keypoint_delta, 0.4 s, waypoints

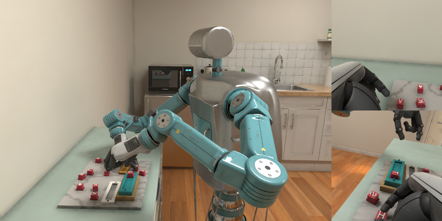R -117 456 990, 54 84 -8, -14 0 -99, 4, tips 15 34 124, 16 62 125, 6 44 72. L -144 360 773, -31 82 48, 84 -1 55, 29, tips 15 -16 124, 15 -77 125, 7 -43 74. Base. Camera 490, 0 23 97, 100 -1 0

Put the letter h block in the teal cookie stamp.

R502458502499499476494499486t501510497i501490497m500500495 L500500500496500498504500502t500500500i500500500m500500500 B500500500
